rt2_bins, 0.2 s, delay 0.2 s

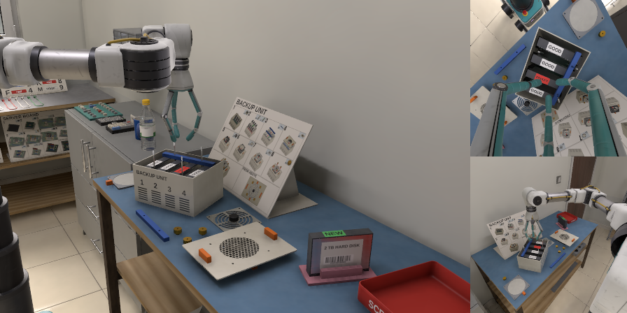R 544 -147 1033, -2 0 -100, 93 37 -2, 36, tips 0 -24 200, 22 12 200, -21 12 200. Base. Camera -35 -1371 1463, 50 79 -35, 85 -53 1

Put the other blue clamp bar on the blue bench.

0 133 132 113 128 128 130 202 128 128 128 128 128 128 128 128 128 128 128 128
